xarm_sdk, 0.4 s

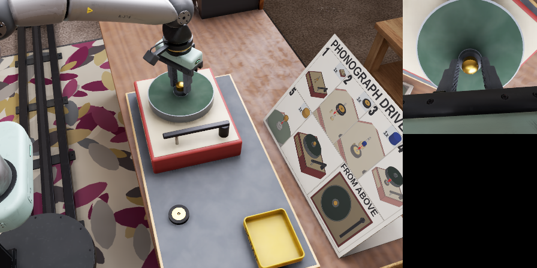R 584 57 929, 0 0 -100, -61 79 0, 34. Base. Camera 433 -662 1628, 17 61 -78, 96 -28 0
arm.set_servo_cartesian([584.0, 57.1, 929.2, 180.0, 0.2, -142.6])
arm.set_gripper_position(260)
base.move(0.0, 0.0, 0.0)

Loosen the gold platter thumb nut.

arm.set_servo_cartesian([584.0, 57.0, 929.3, 179.8, 0.0, -193.5])
base.move(0.0, 0.1, 0.0)
